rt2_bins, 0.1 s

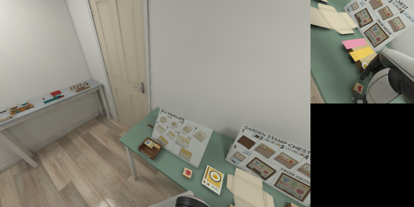R -246 -609 34, 0 0 -100, 91 -42 0, 24, tips 21 35 177, 22 98 178, 9 61 105, -14 57 94, -30 56 84. Base. Camera 21 128 845, 79 -24 -57, -29 -96 0

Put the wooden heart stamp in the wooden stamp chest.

0 127 129 127 128 128 128 211 128 128 128 128 128 128 128 128 128 128 128 128 128 128 128 128 128 128
